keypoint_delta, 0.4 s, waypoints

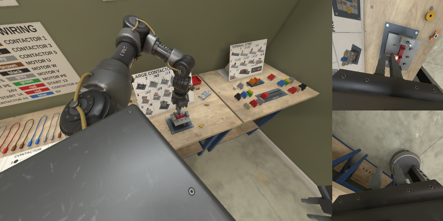R 488 500 -28, 0 100 0, -25 0 -97, 30. L 75 540 439, 0 100 0, 35 0 -94, 12. Base. Head 51 51. Camera 652, 0 78 62, 100 0 0

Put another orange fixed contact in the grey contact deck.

R500500500 L499502500500499504503499496 B500500500
